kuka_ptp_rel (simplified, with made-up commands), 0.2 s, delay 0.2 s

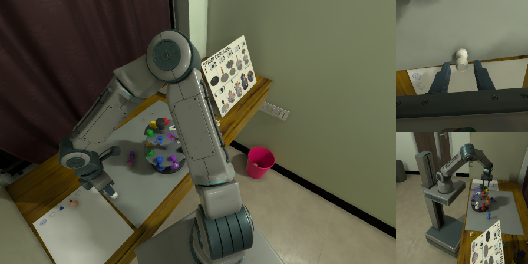R joints 16 43 66 123 -54 51 -25, 394 238 77, 0 0 -100, -95 -32 0, 38. Torso joints 557. Base. Camera -10 109 696, 56 -34 -75, -52 -85 0

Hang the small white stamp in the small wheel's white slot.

PTP_REL {A1 -0.11, A2 0.04, A3 -0.11, A4 0.03, A5 -0.09, A6 -0.08, A7 0.11}
